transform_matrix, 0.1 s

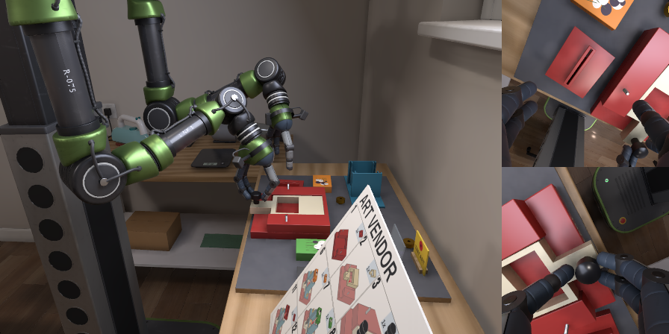R 377 7 81, -1 0 -100, -93 38 1, 24, tips 0 -21 144, 12 21 146, -12 20 146. L 432 155 125, 0 0 -100, 41 -91 0, 105, tips 0 62 145, 12 -60 147, -12 -61 146. Base. Camera 479 -817 506, -13 91 -39, 99 12 -5
right matrix: -0.378 -0.926 -0.010 0.377 -0.926 0.378 -0.002 0.007 0.006 0.008 -1.000 0.081; gripper: 0.024; thumb: 0.000 -0.021 0.144; index: 0.012 0.021 0.146; middle: -0.012 0.020 0.146
left matrix: 0.910 0.414 0.000 0.432 0.414 -0.910 -0.003 0.155 -0.001 0.003 -1.000 0.125; gripper: 0.105; thumb: 0.000 0.062 0.145; index: 0.012 -0.060 0.147; middle: -0.012 -0.061 0.146
base: 0.000 0.000 0.000

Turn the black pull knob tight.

right matrix: 0.213 -0.977 -0.005 0.376 -0.977 -0.213 0.004 0.007 -0.005 0.004 -1.000 0.081; gripper: 0.025; index: 0.012 0.020 0.146; middle: -0.012 0.021 0.146
left matrix: 0.910 0.414 0.000 0.432 0.414 -0.910 -0.002 0.154 0.000 0.002 -1.000 0.125; gripper: 0.106; index: 0.012 -0.061 0.146; middle: -0.012 -0.061 0.147
